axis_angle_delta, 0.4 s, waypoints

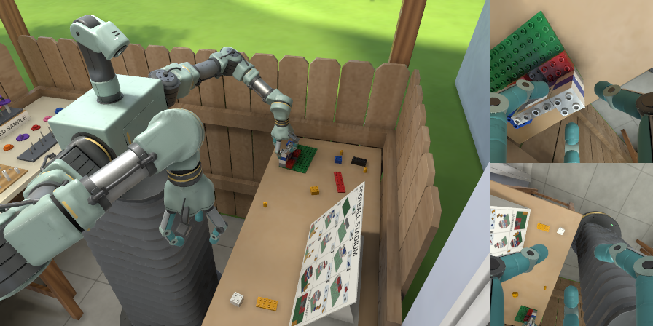R 383 -269 481, -1 0 -100, -98 17 1, 60, tips 0 -38 146, 33 19 147, -33 19 146. L 385 525 93, 3 7 -100, -15 -99 -7, 59, tips 0 38 147, 33 -18 146, -33 -18 146. Base. Camera 633 -645 1014, -27 72 -64, 95 31 -5

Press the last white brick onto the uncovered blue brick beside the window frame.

right position: 0.0 0.0 0.0; rotation: 0.98 -0.18 0.07 0.1; gripper: 6.0; thumb: 0.0 0.1 0.0; index: 0.1 -0.1 0.0; middle: 0.0 0.0 0.0
left position: 0.0 -7.1 2.6; rotation: -0.75 0.66 -0.02 0.8; gripper: 5.9; thumb: 0.0 0.0 0.0; index: 0.1 0.0 -0.1; middle: 0.0 0.0 0.0
base: 0.0 0.0 0.0
